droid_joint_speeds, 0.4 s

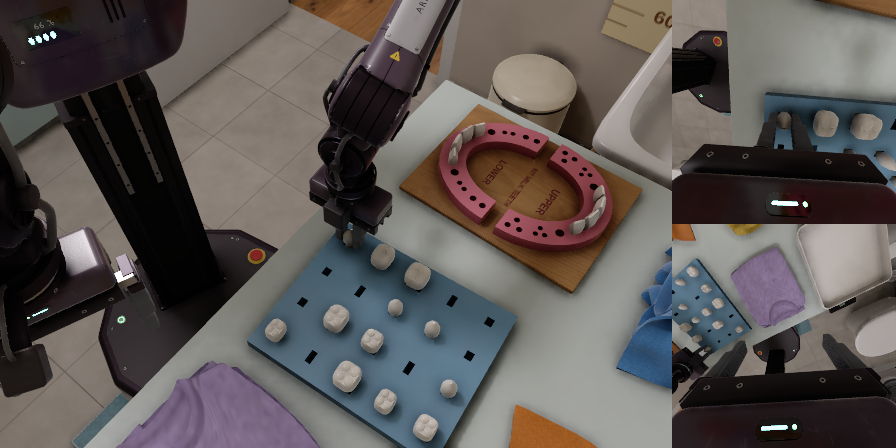R joints 133 21 -123 93 -74 39 155, 488 -133 331, 1 1 -100, 1 -100 -1, 110. L joints 77 61 -105 120 -69 -17 82, 335 225 42, 0 0 -100, 90 44 0, 20. Torso joints 791. Base. Camera 788 -42 831, -50 27 -82, 49 87 -1

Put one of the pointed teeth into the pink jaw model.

[0.00, 0.00, 0.00, 0.00, 0.00, 0.00, 0.00, 0.00, 0.33, 0.12, -0.04, 0.21, -0.17, 0.21, 0.17, 1.00, -0.002, 0.000, 0.000, 0.000]
